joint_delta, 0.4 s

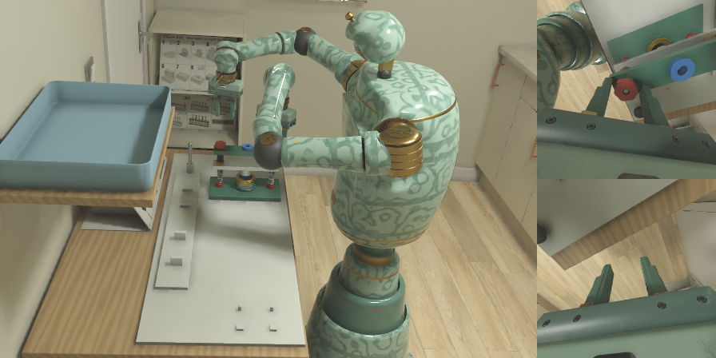R joints 111 65 -108 94 -117 102 -79, 480 -406 141, -1 -1 -100, 97 -26 0, 42. L joints 85 -9 -73 96 135 -141 -146, 331 -110 177, 0 0 -100, 84 -54 0, 43. Torso joints 347. Base. Camera 474 1469 964, -7 -86 -50, -100 5 7

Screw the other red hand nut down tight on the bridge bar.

R499500500500500498501500 L588522424503463674918500 T501 B500500500
